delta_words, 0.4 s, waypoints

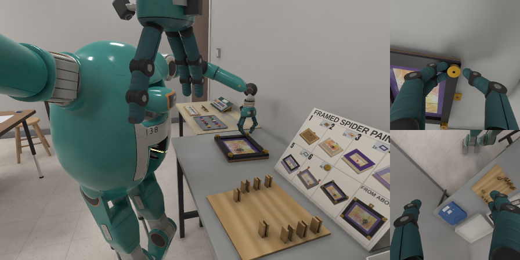R -35 68 302, 0 100 0, 42 0 91, 126, tips 0 -75 146, 12 74 147, -12 74 147. L 293 456 1129, 0 100 -3, 96 1 29, 29, tips 0 23 145, 12 -22 147, -12 -22 147. Base. Camera 1264, 0 37 93, 100 1 0

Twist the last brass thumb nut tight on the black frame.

R down 1 tipaway 0i500500500m500500500 L left 1 away 2 ccw 54 tipleft 1 open 1t500499500i500500500m500500500 B500500500
